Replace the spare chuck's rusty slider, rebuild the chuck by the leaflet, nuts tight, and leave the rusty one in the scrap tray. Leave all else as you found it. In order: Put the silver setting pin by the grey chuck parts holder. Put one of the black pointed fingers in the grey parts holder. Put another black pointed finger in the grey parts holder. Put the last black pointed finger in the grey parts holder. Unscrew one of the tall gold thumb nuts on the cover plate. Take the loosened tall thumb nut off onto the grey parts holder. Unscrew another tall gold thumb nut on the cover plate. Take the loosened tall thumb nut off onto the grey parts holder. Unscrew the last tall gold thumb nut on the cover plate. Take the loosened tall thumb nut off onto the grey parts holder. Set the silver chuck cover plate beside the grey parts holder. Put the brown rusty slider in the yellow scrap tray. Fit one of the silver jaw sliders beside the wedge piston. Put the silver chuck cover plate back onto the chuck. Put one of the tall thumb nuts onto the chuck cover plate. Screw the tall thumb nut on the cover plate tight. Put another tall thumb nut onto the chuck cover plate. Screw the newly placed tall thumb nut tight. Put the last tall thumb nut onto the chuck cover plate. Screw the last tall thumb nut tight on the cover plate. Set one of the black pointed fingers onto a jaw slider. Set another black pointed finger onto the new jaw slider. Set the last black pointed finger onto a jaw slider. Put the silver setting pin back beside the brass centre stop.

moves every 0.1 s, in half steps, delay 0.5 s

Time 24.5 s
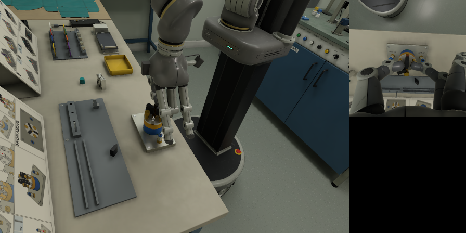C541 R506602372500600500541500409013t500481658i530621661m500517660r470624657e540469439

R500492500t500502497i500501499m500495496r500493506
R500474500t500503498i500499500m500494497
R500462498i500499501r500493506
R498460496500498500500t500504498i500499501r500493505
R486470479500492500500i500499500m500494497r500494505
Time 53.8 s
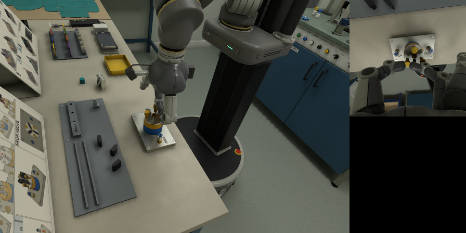C541 R507604368500600500463500593008t500483657i530620661m500514660r470620661e564474421

R500502500500394500500r500498501
R500502500500394500500
R500502500500394500500r500500499
R500502500500394500500r500498501
R500502500500394498500
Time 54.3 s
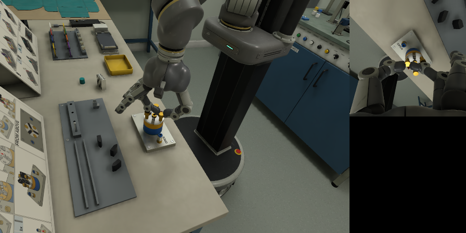C541 R507604368500600500401500515008t500483657i530609669m500514660r470614666e554472427

R500502500500394498500
R500502500500394500500
R500502500500394500500
R500502500500394500500
R500502500500394500500
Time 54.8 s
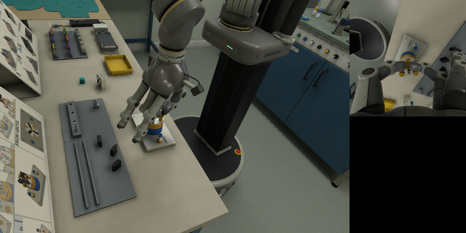C541 R507604367499600500437500422008t500483657i530609669m500514660r470610668e546471432

R502502500500392500500
R500502502500394500500
R500502502502394500500
R500502502502394500500
R500502502500394498500
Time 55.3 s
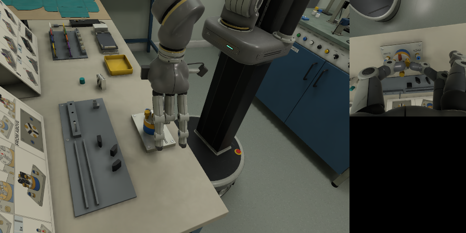C541 R507604367500600500536500407008t500483658i530609669m500514660r470609669e538471437

R500502502500394498500e477508512
R500502502500394500500
R500502502500400500500
R500502502500440500500
R500502500500482500500
